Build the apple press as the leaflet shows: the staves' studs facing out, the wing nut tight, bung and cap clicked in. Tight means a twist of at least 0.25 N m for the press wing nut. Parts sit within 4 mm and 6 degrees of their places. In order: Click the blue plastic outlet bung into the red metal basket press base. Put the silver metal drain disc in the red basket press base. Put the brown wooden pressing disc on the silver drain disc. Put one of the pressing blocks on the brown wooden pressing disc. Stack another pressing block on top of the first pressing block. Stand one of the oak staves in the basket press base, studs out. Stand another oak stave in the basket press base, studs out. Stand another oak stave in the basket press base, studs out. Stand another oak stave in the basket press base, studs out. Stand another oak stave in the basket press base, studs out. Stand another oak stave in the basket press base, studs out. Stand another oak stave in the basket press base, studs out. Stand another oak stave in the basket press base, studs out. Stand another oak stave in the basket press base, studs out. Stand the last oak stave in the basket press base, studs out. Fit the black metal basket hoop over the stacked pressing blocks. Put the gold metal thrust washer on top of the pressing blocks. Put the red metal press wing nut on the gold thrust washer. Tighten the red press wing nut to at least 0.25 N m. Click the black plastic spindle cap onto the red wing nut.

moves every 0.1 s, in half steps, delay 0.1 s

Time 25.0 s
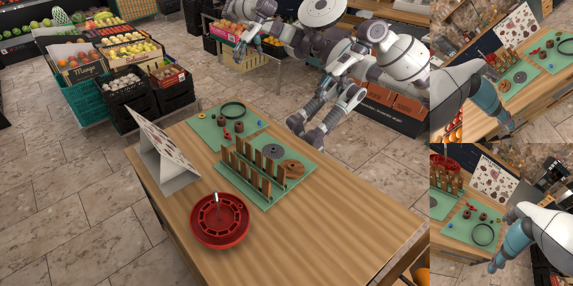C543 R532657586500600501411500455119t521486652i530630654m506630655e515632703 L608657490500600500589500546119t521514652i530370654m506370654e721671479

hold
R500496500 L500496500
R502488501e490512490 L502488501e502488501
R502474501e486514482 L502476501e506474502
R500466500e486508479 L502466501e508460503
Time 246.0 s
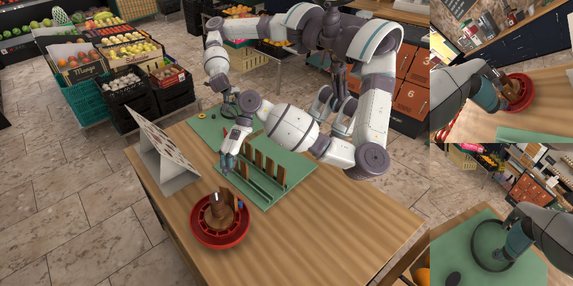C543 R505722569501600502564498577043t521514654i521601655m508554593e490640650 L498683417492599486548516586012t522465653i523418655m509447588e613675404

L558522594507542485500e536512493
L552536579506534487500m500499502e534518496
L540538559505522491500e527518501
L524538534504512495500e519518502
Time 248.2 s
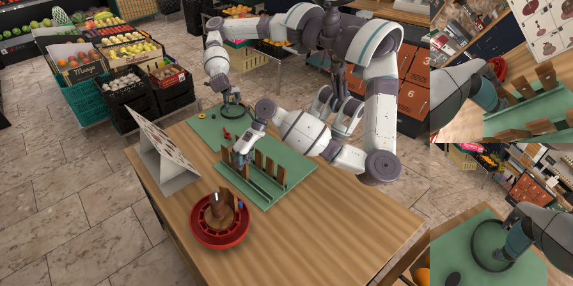C543 R505722569501600502564498577043t521514654i521601655m508554593e490640650 L512705438499600492572506569012t522465653i523420655m508445592e627686404

Lt500495500i501506500
Lt500496500i501506500
Lt499496500i500506500
Lt500498499i500503499
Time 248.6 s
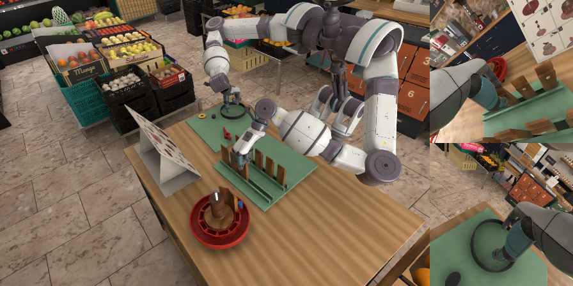C543 R505722569501600502564498577043t521514654i521601655m508554593e490640650 L512705438499600492572506569003t522459653i524427655m508445592e627686404

Lt501492498i501508497m500500498
Lt501487496i502513495m500501496
Lt502485495i503514495
L500492500t502484495i503515495m500500496
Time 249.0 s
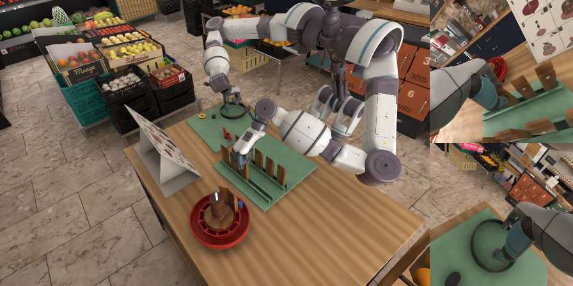C543 R505722569501600502564498577043t521514654i521601655m508554593e490640650 L512705438499600492572506569001t521458653i524429655m508445591e627686404

L500476500m500500496e492484494
L504452495500502500500m500500496
L511428489499508502500m500500496
L529424469499518502500
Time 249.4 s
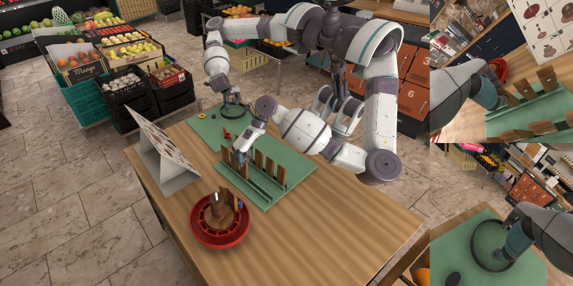C543 R505722569501600502564498577043t521514654i521601655m508554593e490640650 L512701438499600491573506569000t522458653i525429655m508446586e626683403

L551438441498532503500m500500496e597450454
L567454415498542506500e646442450
L572462399498546509500m500500497e671438457
L563470391498548509500m500499498e668436472
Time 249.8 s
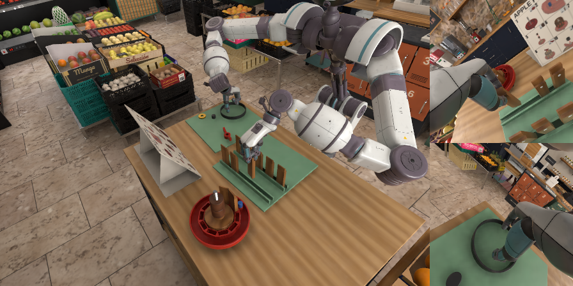C543 R505722569501600502564498577043t521514654i521601655m508554593e490640650 L520687427495599489585510552000t522458653i525429655m508446581e642674395

L545474385498550509500
L513478383501548508500
L480490383503548510500
L445504395503540510500
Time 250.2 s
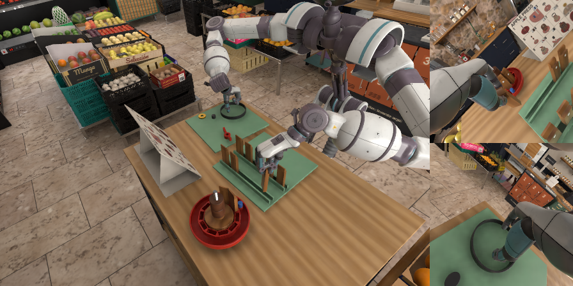C543 R506722569501600502564498577043t521514654i521601655m508554593e490640650 L530682405487599490597515520000t521458653i525429655m508445579e670662392

L417520412502526507500
L404532437500512503500
L407536460e412526505
L432532480499500502500
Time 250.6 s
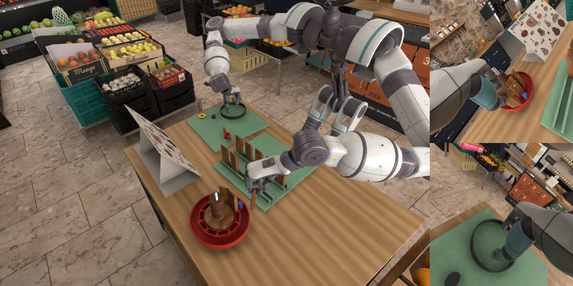C543 R505722569501600502564498577043t521514654i521601655m508554593e490640650 L515685387482598495598518500000t521458653i525429655m508445579e660665392

L466530491
L490522497
hold
hold
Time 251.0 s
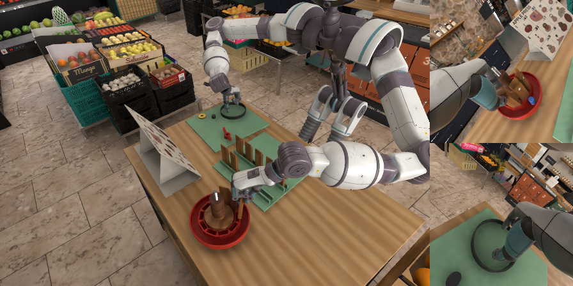C543 R505722569501600502564498577043t521514654i521601655m508554593e490640650 L506690384481598495598519500000t521458653i525429655m508445579e651668392

Lt503485496m500499499
hold
hold
hold
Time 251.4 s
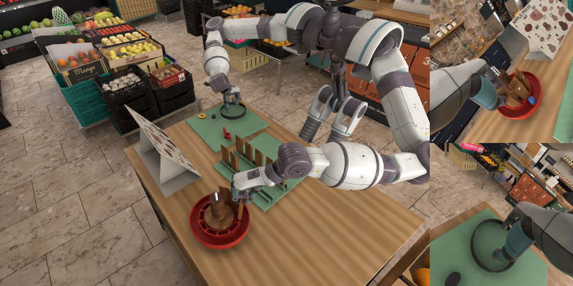C543 R505722569501600502564498577043t521514654i521601655m508554593e490640650 L506691384481598495598519500001t522457653i525429655m508444579e652668393

L497500500
L492502501500498500500
L487502500
L489502501
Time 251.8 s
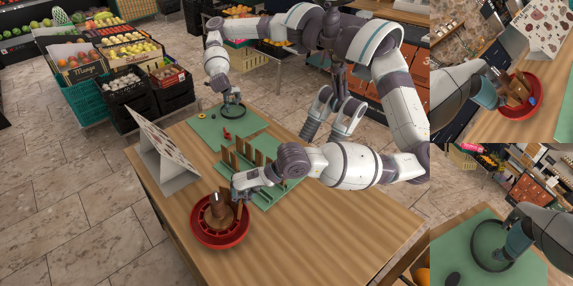C543 R505722569501600502564498577043t521514654i521601655m508554593e490640650 L505691384481598495598519501001t522457653i525429655m508444578e651668393

L493504502499498502500
L497510500
L501512498
L501512498
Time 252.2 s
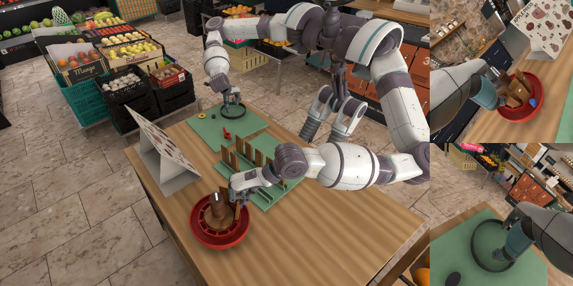C543 R505722569501600502564498577043t521514654i521601655m508554593e490640650 L503692384481598494598520502001t522457653i525429655m508444578e650669393

L500512500
L499512502
L497510500
L494508501
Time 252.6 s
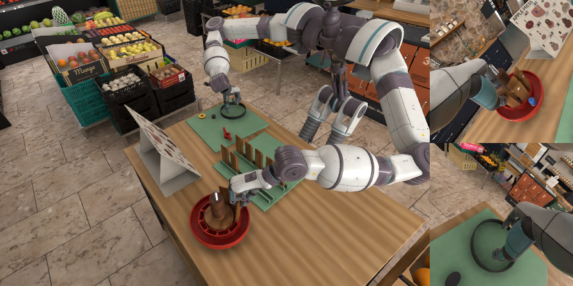C543 R505722569501600502564498577043t521514654i521601655m508554593e490640650 L503695384481598494598520502001t522457653i525429655m508444578e650670393

L493506502
L492506501499500502500
L493508499
L494510501t504486496
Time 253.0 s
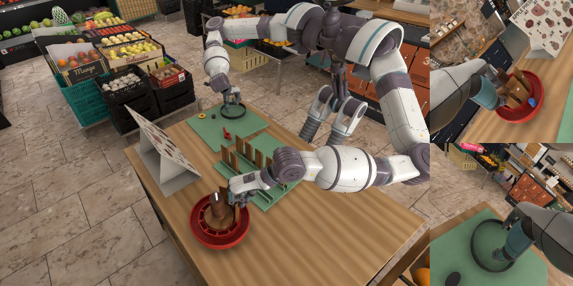C543 R505722569501600502564498577043t521514654i521601655m508554593e490640650 L502696384480598494598520502001t522457653i525429655m508444578e649671394

L496512502
L496512502500500503500
L496510499
L496508499
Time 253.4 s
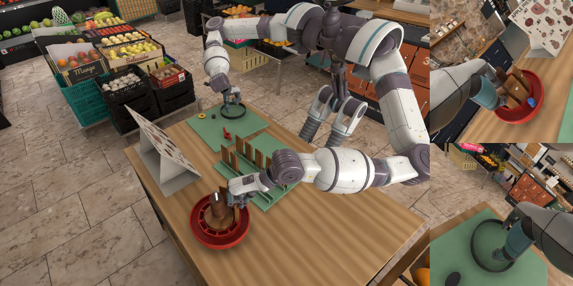C543 R505722569501600502564498577043t521514654i521601655m508554593e490640650 L501699384479598494598521502001t522457653i525428655m508444578e649672394

L497506500
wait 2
Lt502493498i501508497
L498500499t500501500i500501500
Li500499500
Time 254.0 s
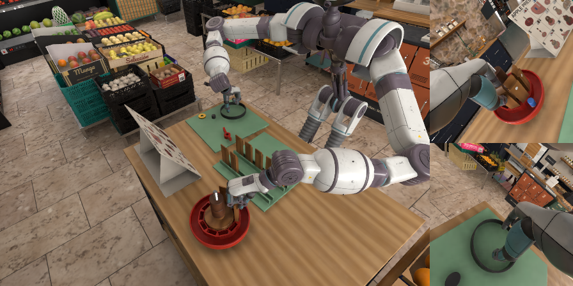C543 R505722569501600502564498577043t521514654i521601655m508554593e490640650 L501699384479598494598521502001t522457653i525428655m508444578e648673394

L499496502t500501500
L499482502t500501500i500499500
L500466500
L502442501t500505500i499495500m500500501
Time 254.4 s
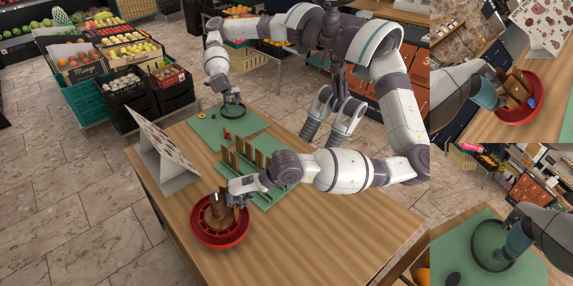C543 R505722569501600502564498577043t521514654i521601655m508554593e490640650 L500698384479598494598521502004t522459653i525426656m508444578e648672394

L503430512501498498500t500508500i498492499m500501506
L502432542502490497500t499506500i498493499m500500507e491474493
L503448577507480495500t500502500i499497499m500503508e487482494
L505466601509468495500m500502506
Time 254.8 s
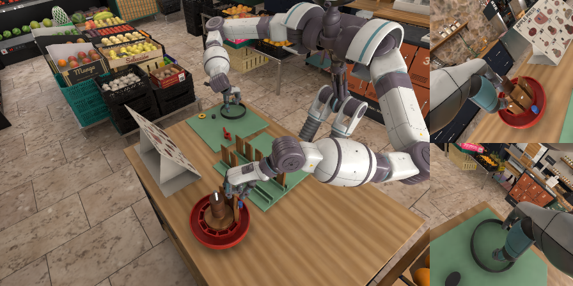C543 R505722569501600502564498577043t521514654i521601655m508554593e490640650 L501685387480598494598520505013t522465653i524420655m508445583e647668393

L508480613511462493500t500499500m500499504
L507492617512460491500m500500503
L507502617513460493500m500500503
L504514618513458493500m500500503
